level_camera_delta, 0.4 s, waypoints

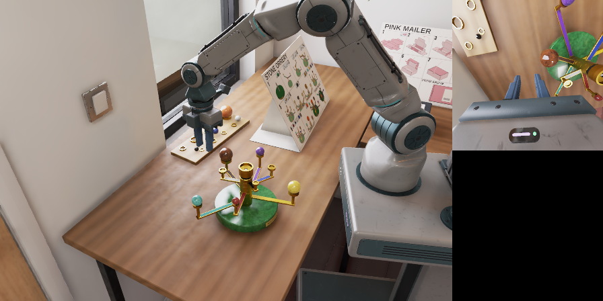R -82 600 875, 0 100 0, 75 0 -66, 29. Base. Camera 758, -2 58 81, 100 3 0

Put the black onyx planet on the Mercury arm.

R467535613500556501500 B500500500
